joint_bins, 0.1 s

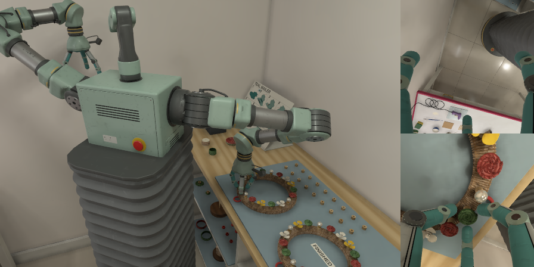R joints 71 71 -118 135 -152 76 106, 257 -326 880, 0 0 -100, -61 79 0, 36, tips 0 -26 147, 22 12 147, -22 13 146. L joints 16 123 9 122 -87 115 -97, 264 399 1318, 0 0 -100, 0 -100 0, 142, tips 0 82 147, 71 -41 147, -71 -41 147. Torso joints 489. Base. Camera -695 -488 1657, 83 30 -48, 34 -94 -1

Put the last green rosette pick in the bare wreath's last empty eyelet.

129 129 128 129 129 129 127 65 128 128 128 128 129 128 128 128 128 128 128 128 128 128 128 128 255 128 128 128 128 128 128 128 128 128 128 128 128 128
